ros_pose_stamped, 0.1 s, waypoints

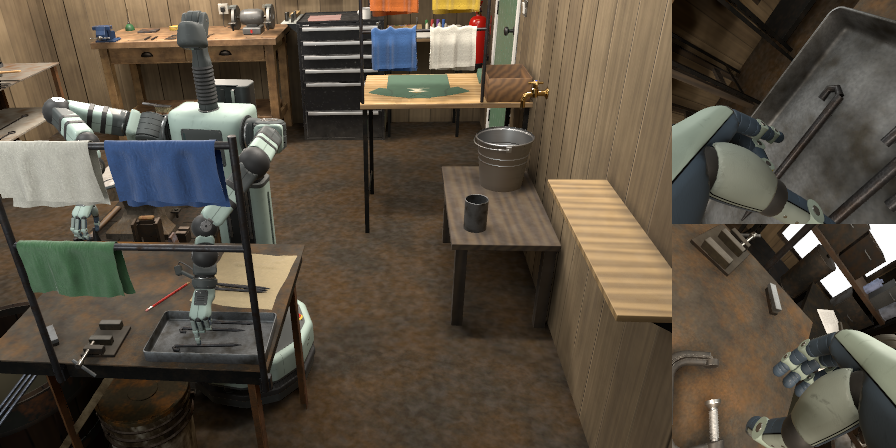R 426 -263 885, -1 0 -100, 100 -1 -1, 39, tips 12 13 104, 18 65 105, 3 65 105, -11 65 102. L 651 201 760, -14 -1 -99, -98 -15 14, 55, tips 13 7 104, 13 -85 105, 5 -36 63, -8 -34 56. Base. Camera 1741 892 1724, -85 -24 -47, -25 97 -4
right_pose: {position: {x: 0.4260, y: -0.2632, z: 0.8847}, orientation: {x: -0.709, y: -0.705, z: 0.003, w: 0.003}}
right_gripper: {position: 0.0395}
right_thumb: {thumb_x: 0.0120, thumb_y: 0.0133, thumb_z: 0.1043}
right_index: {index_x: 0.0179, index_y: 0.0654, index_z: 0.1050}
right_middle: {middle_x: 0.0028, middle_y: 0.0653, middle_z: 0.1052}
right_ring: {ring_x: -0.0110, ring_y: 0.0655, ring_z: 0.1019}
left_pose: {position: {x: 0.6508, y: 0.2011, z: 0.7600}, orientation: {x: 0.757, y: -0.650, z: -0.049, w: 0.051}}
left_gripper: {position: 0.0547}
left_thumb: {thumb_x: 0.0127, thumb_y: 0.0068, thumb_z: 0.1041}
left_index: {index_x: 0.0126, index_y: -0.0846, index_z: 0.1053}
left_middle: {middle_x: 0.0054, middle_y: -0.0364, middle_z: 0.0625}
left_ring: {ring_x: -0.0081, ring_y: -0.0339, ring_z: 0.0557}
base: {forward: 0.0000, left: 0.0000, turn_left: 0.000}

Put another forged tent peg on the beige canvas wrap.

right_pose: {position: {x: 0.4260, y: -0.2630, z: 0.8848}, orientation: {x: -0.709, y: -0.705, z: 0.003, w: 0.004}}
right_gripper: {position: 0.0396}
right_thumb: {thumb_x: 0.0121, thumb_y: 0.0131, thumb_z: 0.1043}
right_index: {index_x: 0.0179, index_y: 0.0648, index_z: 0.1050}
right_middle: {middle_x: 0.0029, middle_y: 0.0642, middle_z: 0.1055}
right_ring: {ring_x: -0.0109, ring_y: 0.0657, ring_z: 0.1019}
left_pose: {position: {x: 0.6539, y: 0.2032, z: 0.7592}, orientation: {x: 0.759, y: -0.648, z: -0.045, w: 0.044}}
left_gripper: {position: 0.0342}
left_thumb: {thumb_x: 0.0127, thumb_y: -0.0112, thumb_z: 0.1071}
left_index: {index_x: 0.0126, index_y: -0.0666, index_z: 0.1083}
left_middle: {middle_x: 0.0054, middle_y: -0.0364, middle_z: 0.0605}
left_ring: {ring_x: -0.0081, ring_y: -0.0339, ring_z: 0.0537}
base: {forward: -0.0005, left: 0.0004, turn_left: 0.000}
